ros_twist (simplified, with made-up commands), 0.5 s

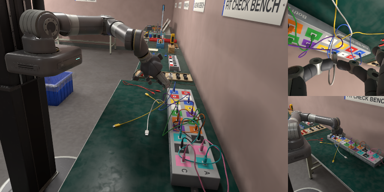R 566 185 925, 44 44 -79, -66 75 5, 6, tips 0 -18 160, 30 94 176, 0 11 159, -30 95 176. Base. Camera 689 -799 1280, -20 90 -39, 97 24 6

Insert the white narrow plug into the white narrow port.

twist: {linear: {x: 0.119, y: 0.091, z: -0.128}, angular: {x: 0.02, y: -0.16, z: -0.15}}
gripper: {position: 0.000}
thumb: {thumb_x: 0.000, thumb_y: 0.002, thumb_z: -0.002}
index: {index_x: 0.000, index_y: 0.000, index_z: 0.000}
middle: {middle_x: 0.000, middle_y: 0.000, middle_z: 0.000}
ring: {ring_x: 0.000, ring_y: 0.000, ring_z: 0.000}
cmd_vel: {linear: {x: 0.000, y: 0.000}, angular: {z: 0.000}}
